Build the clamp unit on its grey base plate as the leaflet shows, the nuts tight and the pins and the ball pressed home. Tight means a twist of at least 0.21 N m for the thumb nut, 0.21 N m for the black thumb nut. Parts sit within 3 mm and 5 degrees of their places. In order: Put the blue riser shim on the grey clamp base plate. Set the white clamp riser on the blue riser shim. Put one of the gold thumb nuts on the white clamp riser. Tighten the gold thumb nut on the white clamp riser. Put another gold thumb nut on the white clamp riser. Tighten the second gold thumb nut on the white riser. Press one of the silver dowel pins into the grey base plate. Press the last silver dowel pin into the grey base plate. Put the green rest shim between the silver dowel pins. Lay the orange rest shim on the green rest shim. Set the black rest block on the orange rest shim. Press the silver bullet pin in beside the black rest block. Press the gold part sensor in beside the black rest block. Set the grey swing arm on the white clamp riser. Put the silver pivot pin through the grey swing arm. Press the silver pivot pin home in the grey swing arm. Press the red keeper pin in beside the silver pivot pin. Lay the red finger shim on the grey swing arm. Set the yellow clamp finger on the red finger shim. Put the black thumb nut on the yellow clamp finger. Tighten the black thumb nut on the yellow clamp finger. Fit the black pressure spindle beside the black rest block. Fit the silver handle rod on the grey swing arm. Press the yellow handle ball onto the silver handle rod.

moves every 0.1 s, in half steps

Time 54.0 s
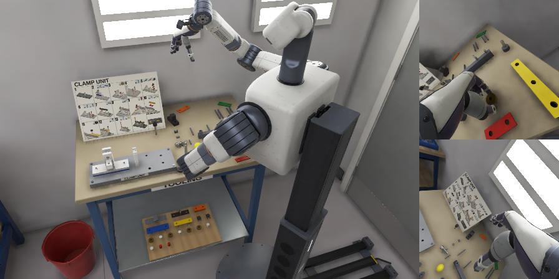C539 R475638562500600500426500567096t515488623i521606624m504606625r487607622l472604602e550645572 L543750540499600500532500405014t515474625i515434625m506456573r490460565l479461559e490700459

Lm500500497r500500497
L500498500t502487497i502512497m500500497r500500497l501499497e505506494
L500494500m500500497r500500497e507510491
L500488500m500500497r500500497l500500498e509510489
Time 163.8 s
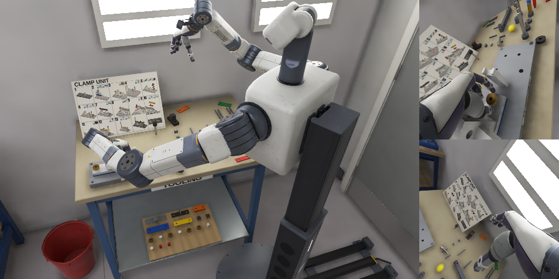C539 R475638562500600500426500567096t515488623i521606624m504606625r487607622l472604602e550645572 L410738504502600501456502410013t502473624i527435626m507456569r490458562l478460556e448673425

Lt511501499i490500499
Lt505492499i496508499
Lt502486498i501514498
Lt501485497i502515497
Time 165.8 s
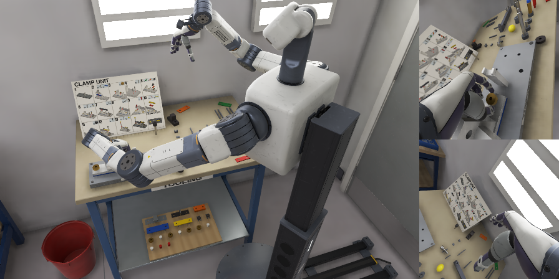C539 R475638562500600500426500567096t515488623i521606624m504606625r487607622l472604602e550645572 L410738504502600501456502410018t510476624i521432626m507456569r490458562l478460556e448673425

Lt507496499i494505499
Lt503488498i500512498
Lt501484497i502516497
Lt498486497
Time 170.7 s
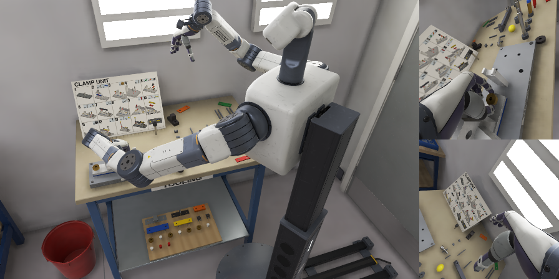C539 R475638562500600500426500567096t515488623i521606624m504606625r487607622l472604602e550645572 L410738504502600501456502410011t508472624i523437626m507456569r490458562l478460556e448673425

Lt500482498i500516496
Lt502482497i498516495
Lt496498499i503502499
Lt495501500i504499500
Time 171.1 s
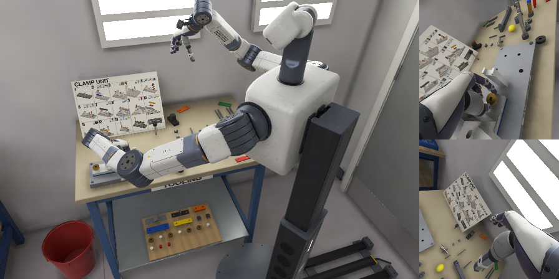C539 R475638562500600500426500567096t515488623i521606624m504606625r487607622l472604602e550645572 L410738504502600501456502410004t501467624i530441626m507456569r490458562l478460556e448673425

Lt496503500
Lt502506500i497495500
Lt511508500i490492500
Lt516508500i484492500
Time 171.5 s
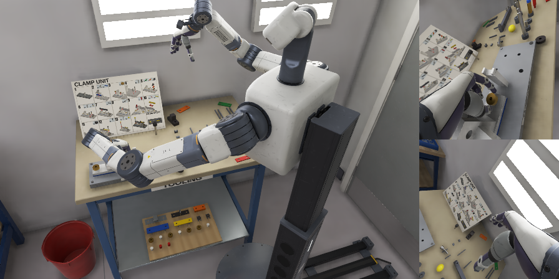C539 R475638562500600500426500567096t515488623i521606624m504606625r487607622l472604602e550645572 L410738504502600501456502410012t502473624i528436626m507456569r490458562l478460556e448673425

Lt515504500i487496500
Lt509498499i493503499
Lt504490498i499511498
Lt501485497i501515497
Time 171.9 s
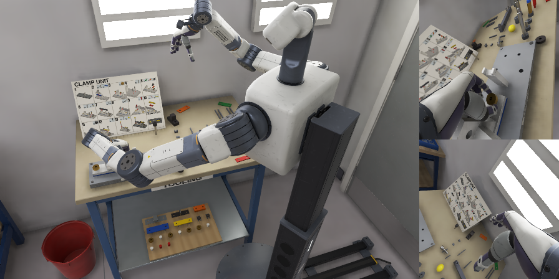C539 R475638562500600500426500567096t515488623i521606624m504606625r487607622l472604602e550645572 L410738504502600501456502410015t516475624i515434625m507456569r490458562l478460556e448673425

Lt498486497i502515497
Lt497486497i502514496
Lt497486497i504514496
Lt496485497i504515496
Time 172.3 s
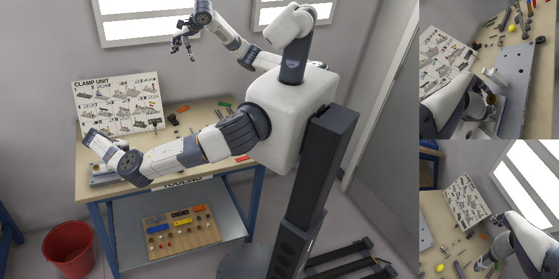C539 R476638562500600500426500567096t515488623i521606624m504606625r487607622l472604602e550645572 L410738504502600501456502410013t515474624i515435626m507456569r490458562l478460556e448673425

Lt496484497i505515496
Lt496483497i504516495
Lt497482497i503516495
Lt499482497i501517495
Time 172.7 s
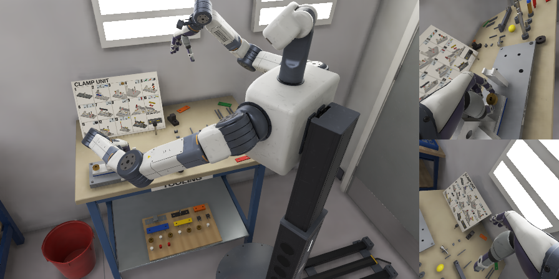C539 R475638562500600500426500567096t515488623i521606624m504606625r487607622l472604602e550645572 L410738504502600501456502410010t506471624i525437626m507456569r490458562l478460556e448673425

Lt502483497i499517495
Lt497497500i503504500
Lt495500500i503500500
Lt495502500i503499500
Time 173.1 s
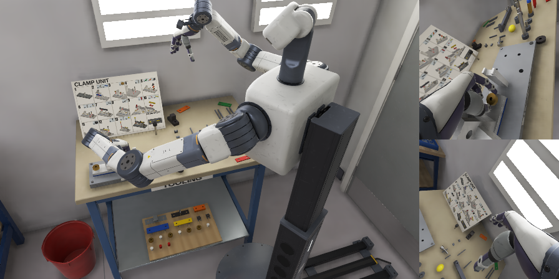C539 R475638562500600500426500567096t515488623i521606624m504606625r487607622l472604602e550645572 L410738504502600501456502410005t499468624i531440626m507456569r490458562l478460556e448673425

L500502500t500504500i500496499
Lt508508500i493493500
Lt515509500i486492500
Lt517507500i485494500
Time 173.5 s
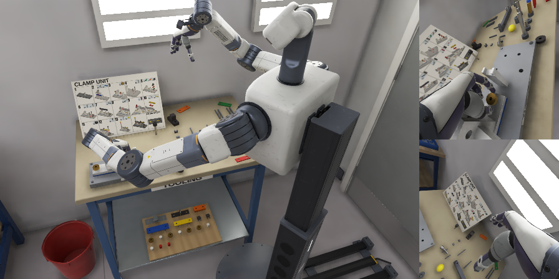C539 R475638562500600500426500567096t515488623i521606624m504606625r487607622l472604602e550645572 L410739504502600501456502410015t506475624i525434626m507456569r490458562l478460556e448673426

Lt511501500i490500500
Lt505492499i496508499
Lt502485497i501514497
Lt501484497i502515497
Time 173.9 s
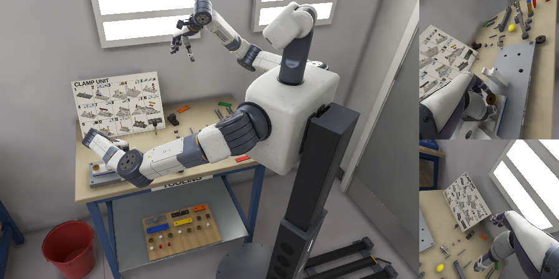C539 R475638562500600500426500567096t515488623i521606624m504606625r487607622l472604602e550645572 L410739504502600501456502410014t516474624i515434626m507456569r490458562l478460556e448673426

Lt498486497i503515496
Lt497486497
Lt496485496i504515495
Lt496484496i505515495
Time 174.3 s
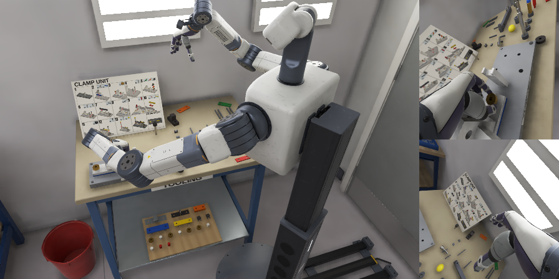C539 R475638562500600500426500567096t515488623i521606624m504606625r487607622l472604602e550645572 L410738504502600501456502410013t514474624i516435626m507456569r490458562l478460556e448673426

Lt496483497
Lt497482497i503516495
Lt499482498i502517496
Lt501482498
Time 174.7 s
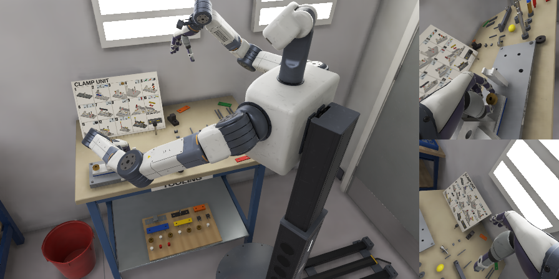C539 R475638562500600500426500567096t515488623i521606624m504606625r487607622l472604602e550645572 L410738504501600501456502410009t505470625i526438626m507456569r490458562l478460556e448673426

Lt503483497i498517495
Lt495498499i503502499
Lt494501499i504499499
Lt497503500i502497500
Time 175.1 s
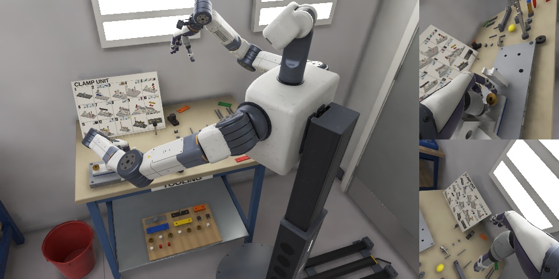C539 R475638562500600500426500567096t515488623i521606624m504606625r487607622l472604602e550645572 L410739504502600501456502410005t498468624i531441625m507456569r490458562l478460556e448673426

Lt504507500i496494500
Lt512509500i488492500
Lt517508500i484493500
Lt514503500i488497500
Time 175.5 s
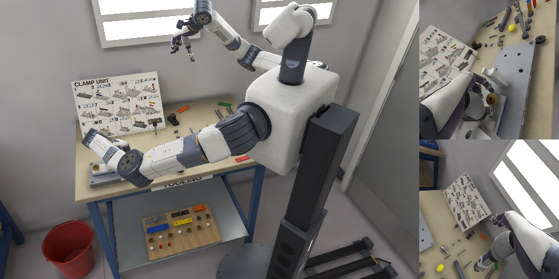C539 R475638562500600500426500567096t515488623i521606624m504606625r487607622l472604602e550645572 L410739504502600501456502410017t509476624i521432626m507456569r490458562l478460556e448673426

Lt508496499i495505499
Lt503488498i500512498
Lt501485497i502516497
Lt498486497
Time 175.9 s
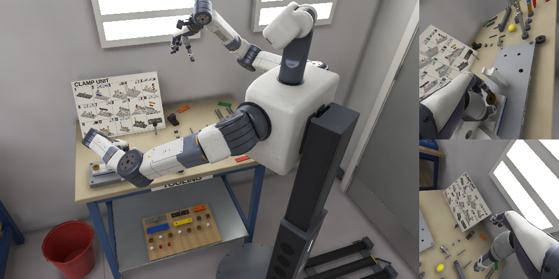C539 R475638562500600500426500567096t515488623i521606624m504606625r487607622l472604602e550645572 L410739504502600501456502410014t516474624i516435625m507456569r490458562l478460556e448673426

Lt497486497i502514496
Lt497486497i503514496
Lt496485497i504515496
Lt496483497i505515496
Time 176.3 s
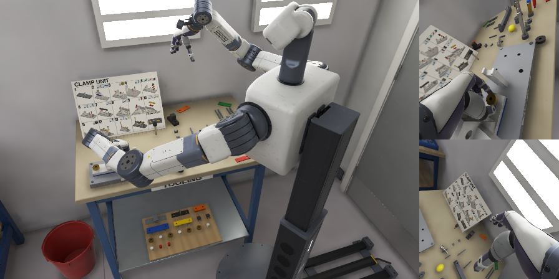C539 R476638562500600500426500567096t515488623i521606624m504606625r487607622l472604602e550645572 L410738504502600501456502410013t513474624i518436626m507456569r490458562l478460556e448673426

Lt496482497i504516495
Lt498482497i503517495
Lt500482497
Lt502483497i498517495
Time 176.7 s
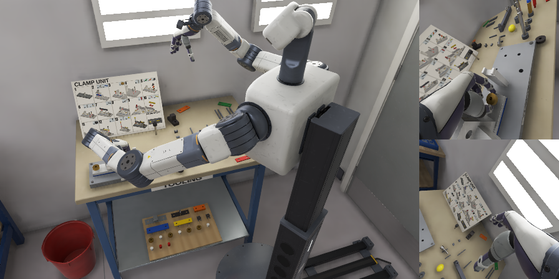C539 R475638562500600500426500567096t515488623i521606624m504606625r487607622l472604602e550645572 L410738504501600501456502410008t504470624i527438626m507456569r490458562l478460556e448673425

Lt496497500i502503500
Lt495501500i504500500
Lt496502500i503498500
Lt502505500i499495500
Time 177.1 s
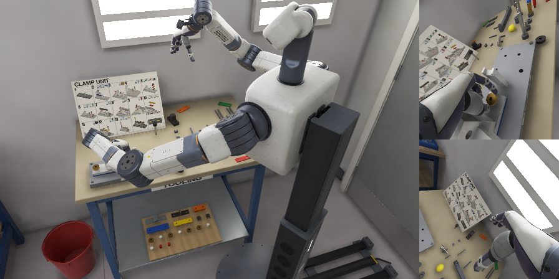C539 R475638562500600500426500567096t515488623i521606624m504606625r487607622l472604602e550645572 L410738504502600501456502410006t497468624i532440626m507456569r490458562l478460556e448673426

Lt509508500i491492500
Lt516509500i486492500
Lt516506500i486495500
Lt510499499i492502499
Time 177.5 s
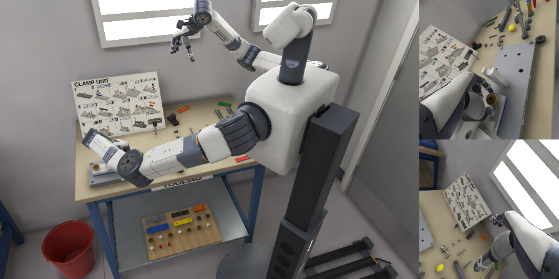C539 R475638562500600500426500567096t515488623i521606624m504606625r487607622l472604602e550645572 L410739504502600501456502410019t513477624i518431626m507456569r490458562l478460556e448673426

Lt504491498i497510498
Lt501485497i501515497
Lt498485498i502515497
Lt497486497
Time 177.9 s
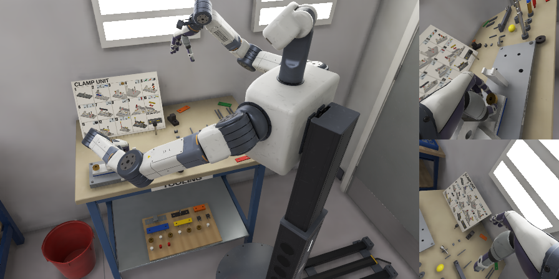C539 R475638562500600500426500567096t515488623i521606624m504606625r487607622l472604602e550645572 L410738504502600501456502410014t516474624i515435626m507456569r490458562l478460556e448673426

Lt497486497i503514496
Lt497485496i504515495
Lt496484496i505515495
Lt496483497i505516496
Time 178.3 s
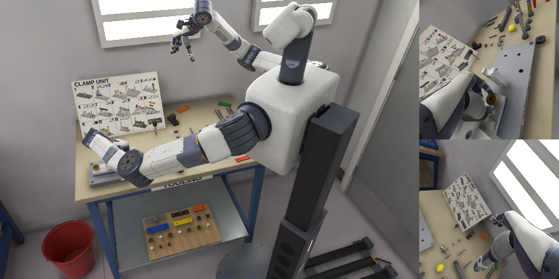C539 R475638562500600500426500567096t515488623i521606624m504606625r487607622l472604602e550645572 L410738504502600501456502410013t512473624i519436626m507456569r490458562l478460556e448673426

Lt497482497
Lt499482498i501517496
Lt501482497
Lt496496500i503504499
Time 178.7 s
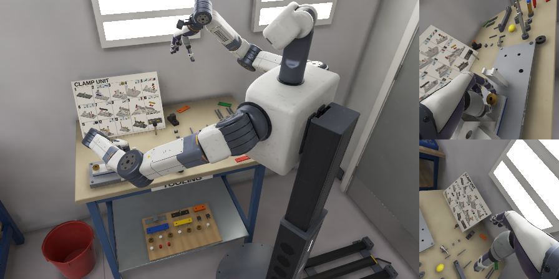C539 R476638562500600500426500567096t515488623i521606624m504606625r487607622l472604602e550645572 L410738504502600501456502410006t503469624i528440626m507456569r490458562l478460556e448673425

Lt496499500i504501499
Lt495501500i504499499
Lt499503500i501497500
Lt506507500i495493500
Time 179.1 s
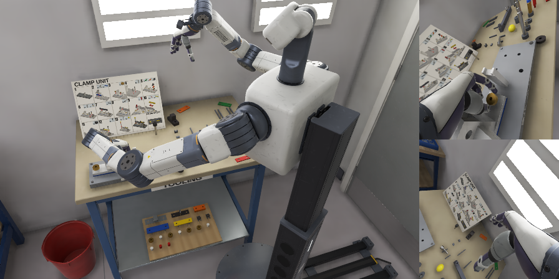C539 R475638562500600500426500567096t515488623i521606624m504606625r487607622l472604602e550645572 L410739504502600501456502410007t497469624i532439626m507456569r490458562l478460556e448673426

Lt514509500i488492500
Lt517507500i484494500
Lt512502499i488499500
Lt506494499i495507499
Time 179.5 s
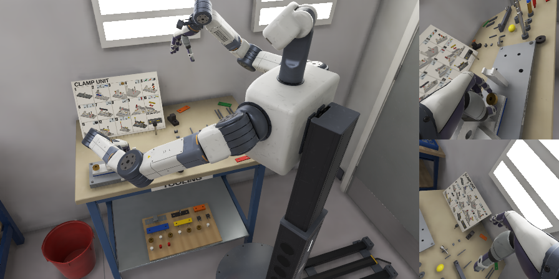C539 R475638562500600500426500567096t515488623i521606624m504606625r487607622l472604602e550645572 L410739504502600501456502410018t515477624i516431626m507456569r490458562l478460556e448673426

Lt502487498i501514498
Lt501485497i502515497
Lt498486497i502514496
Lt497486497i502514496
